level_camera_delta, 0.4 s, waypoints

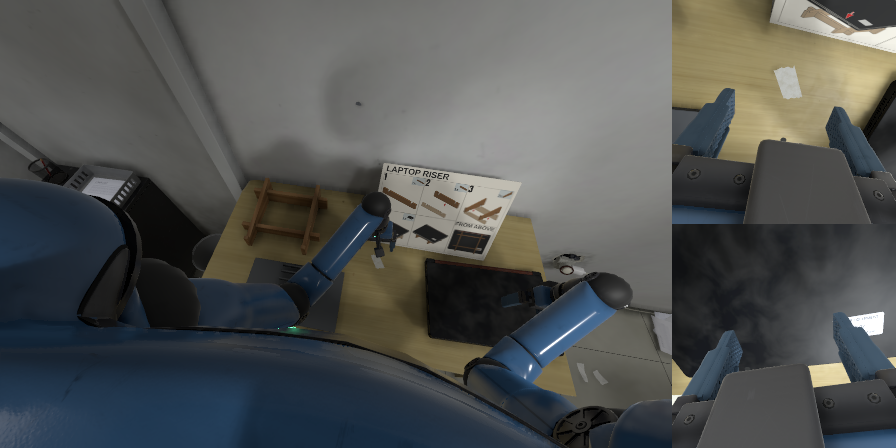R 545 747 165, -11 99 8, 97 12 -20, 94. L 131 749 362, 13 99 -2, 98 -13 -15, 94. Base. Camera 1603, 0 86 51, 100 0 0

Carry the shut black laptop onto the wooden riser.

R579517507498494510500 L622513416499499491500 B500500500
